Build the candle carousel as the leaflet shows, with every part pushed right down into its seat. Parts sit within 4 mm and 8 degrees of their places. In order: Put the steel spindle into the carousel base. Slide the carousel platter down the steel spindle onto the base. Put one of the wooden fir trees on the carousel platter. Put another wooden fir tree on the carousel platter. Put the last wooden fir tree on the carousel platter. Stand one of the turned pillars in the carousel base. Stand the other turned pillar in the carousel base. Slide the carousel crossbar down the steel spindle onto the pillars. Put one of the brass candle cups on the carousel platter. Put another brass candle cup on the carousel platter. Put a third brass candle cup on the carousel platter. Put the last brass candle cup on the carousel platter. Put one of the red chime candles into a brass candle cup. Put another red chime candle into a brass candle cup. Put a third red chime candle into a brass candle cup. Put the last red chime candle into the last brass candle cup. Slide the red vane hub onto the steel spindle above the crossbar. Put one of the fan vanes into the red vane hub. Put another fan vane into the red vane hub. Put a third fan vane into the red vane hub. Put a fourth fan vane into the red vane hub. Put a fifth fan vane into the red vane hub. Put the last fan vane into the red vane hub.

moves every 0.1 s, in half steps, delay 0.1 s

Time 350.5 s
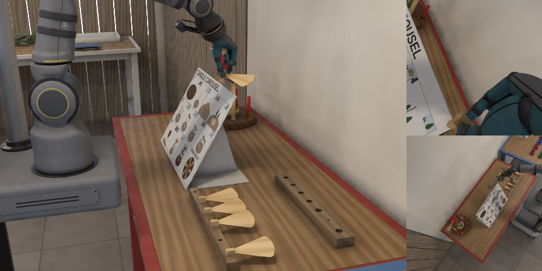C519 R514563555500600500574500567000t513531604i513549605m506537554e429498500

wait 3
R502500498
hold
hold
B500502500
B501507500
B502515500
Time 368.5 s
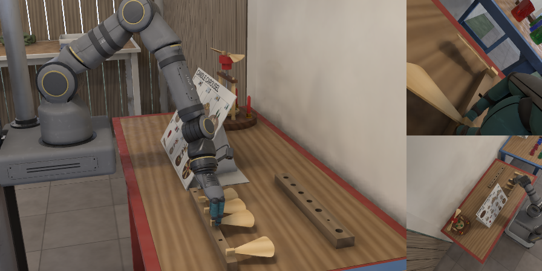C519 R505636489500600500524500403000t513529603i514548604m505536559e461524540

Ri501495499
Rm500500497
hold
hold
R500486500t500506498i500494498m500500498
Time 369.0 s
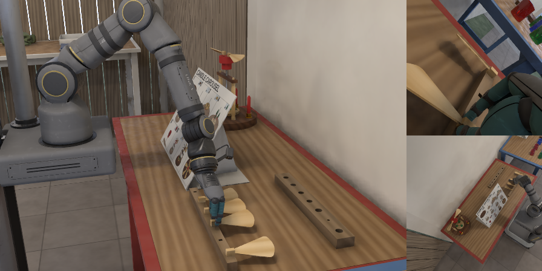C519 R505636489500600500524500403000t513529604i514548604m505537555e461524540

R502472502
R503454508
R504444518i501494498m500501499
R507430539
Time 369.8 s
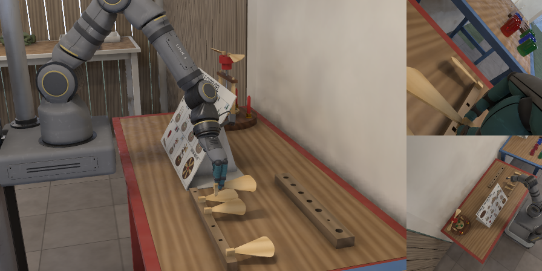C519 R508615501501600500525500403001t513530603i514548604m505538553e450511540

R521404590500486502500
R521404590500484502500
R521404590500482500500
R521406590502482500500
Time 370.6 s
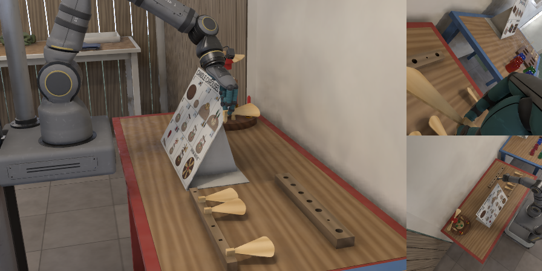C519 R515578536500600500547500412001t513530603i514548604m505538553e429500545

R517420576500480500500
R514438557500486500500
R509460539500490502500
R507480519
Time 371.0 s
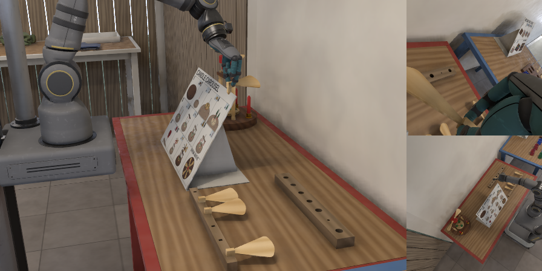C519 R517566548500600500556500417001t513530603i514548604m505538553e428500547

hold
R502498500
hold
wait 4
R500500498
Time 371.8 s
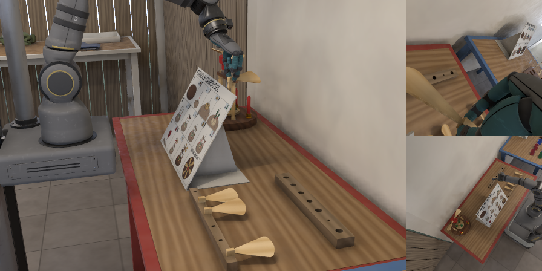C519 R518565549500600500557500418001t513530603i514548604m505538553e428500547

hold
R502500498
R502500498t502505499m500500499
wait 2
B501505500
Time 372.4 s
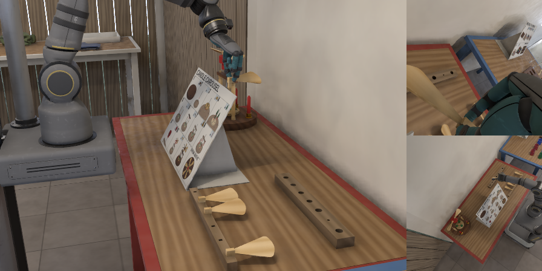C519 R518565549500600500557500418001t514529604i514548604m505538552e428500547

B503513500
Rt500506498 B505524500
B508534501
B510543501
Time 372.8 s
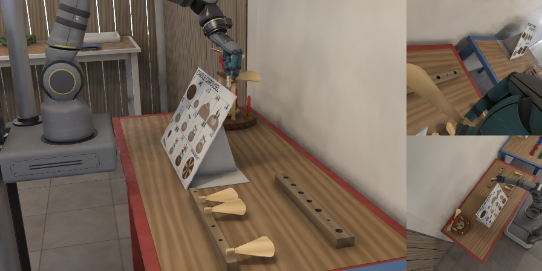C519 R518565555500600500557500418001t514529604i514548604m505538552e428500552

B511550500
B512557500
B514562501
B515566501
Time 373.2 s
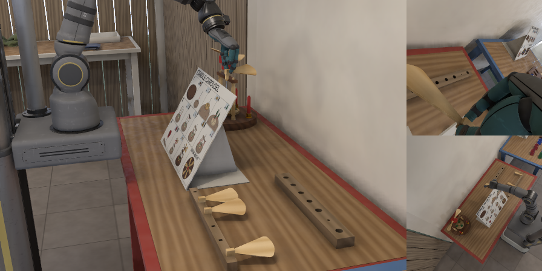C519 R517565581500600500557500418001t514529604i514548604m505538552e427500580

B515568501
B515569500
B515568500
B515566501
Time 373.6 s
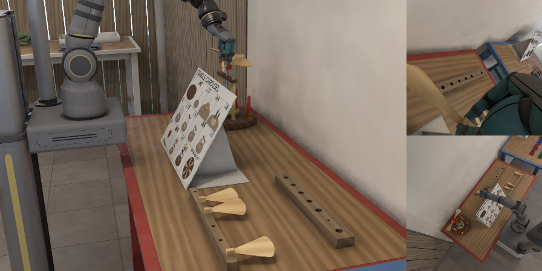C519 R516565611500600500557500418001t514529604i514548604m505538552e426500609

B514563501
B513557501
B511550500
B510542500
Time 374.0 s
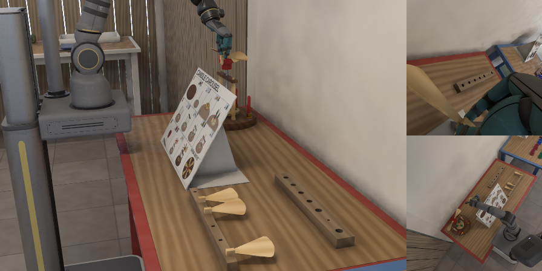C519 R516565637500600499557500418001t514529604i514548604m505538552e426500634

B508534500
B505524501
B503514500
hold
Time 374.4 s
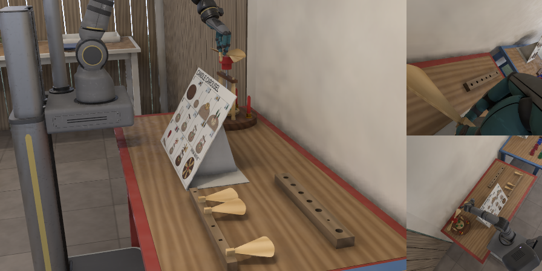C519 R515565648500600499557500418001t514529604i514548604m505538552e425500645

R501500496502500500500
hold
hold
hold
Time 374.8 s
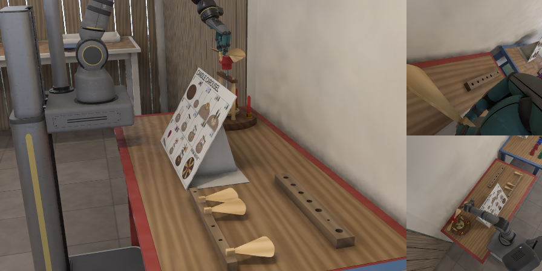C519 R515565648500600500557500418001t514529604i514548604m505538552e425500645

hold
hold
R499494510500498500500
R499488524500496500500
R499480551500490500500
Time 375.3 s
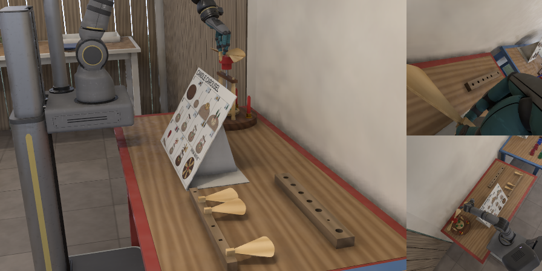C519 R515564649500600500558500419001t514529604i514548604m505538552e425500645

R500474575500486500500
R505472598502484498500
R509476612501484496500
R512484619501484496500
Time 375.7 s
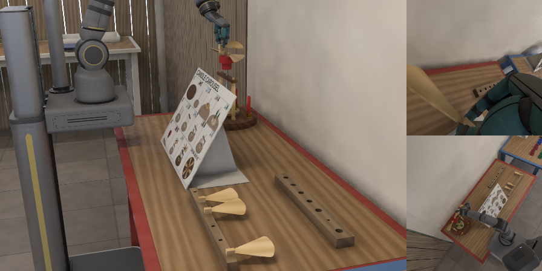C519 R516559666501600501565500424001t514529604i514548604m505538552e427501648

R516492621501484496500
R520504618503484496500
R524512618503484496500
R525522616503486496500t499506499i501493498
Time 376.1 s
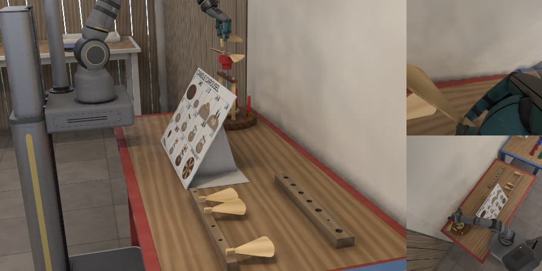C519 R519559688503600502573499431001t514529604i514548604m505538552e434505656

R529528613501488496500
R530534603501488496500
R528538589501490496500t500507498i501493498
R520532562
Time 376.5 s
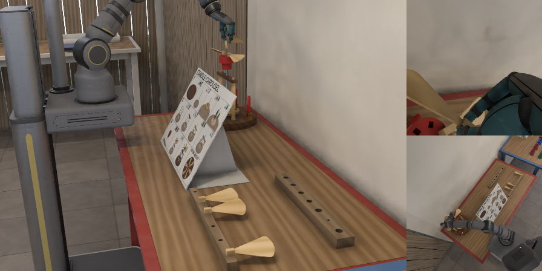C519 R524565708505600503577498437001t512529604i514547605m505537552e442515667

R513526539
R506514517t501508497i501492497
hold
hold
